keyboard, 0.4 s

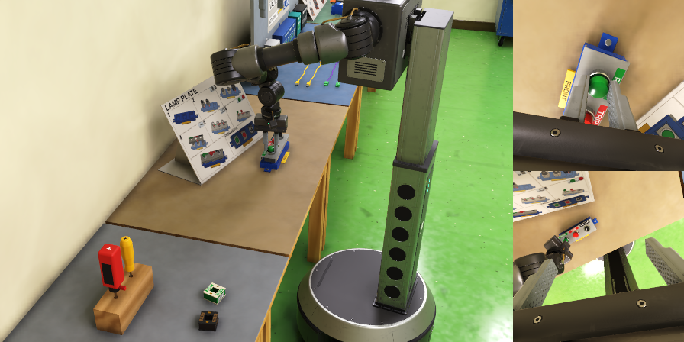R 50 664 2182, 0 100 0, 53 0 85, 110. L 46 1093 1960, 0 100 -1, -99 0 17, 23. Base. Camera 1166, 0 52 85, 100 0 0

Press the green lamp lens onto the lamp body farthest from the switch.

L> f7 x23
